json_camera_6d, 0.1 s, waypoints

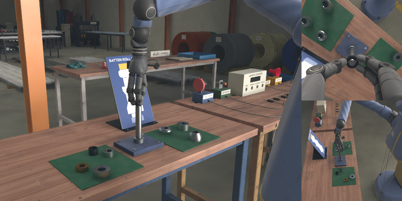R -49 -5 1232, -2 97 26, -30 24 -92, 25, tips 0 -25 176, 15 23 178, -15 23 177. Base. Camera 508, 1 -97 -25
{"arm": {"position": [-0.049, -0.005, 1.232], "rotation": [0.955, 0.099, -0.280, -0.296, 0.241, -0.924], "gripper": 0.025, "thumb": [0.000, -0.025, 0.176], "index": [0.015, 0.023, 0.178], "middle": [-0.015, 0.023, 0.177]}, "base": [0.000, 0.000, 0.000]}

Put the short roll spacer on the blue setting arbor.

{"arm": {"position": [-0.049, 0.021, 1.238], "rotation": [0.955, 0.077, -0.286, -0.296, 0.241, -0.924], "gripper": 0.011, "thumb": [0.000, -0.014, 0.172], "index": [0.015, 0.015, 0.175], "middle": [-0.015, 0.014, 0.175]}, "base": [0.000, 0.000, 0.000]}
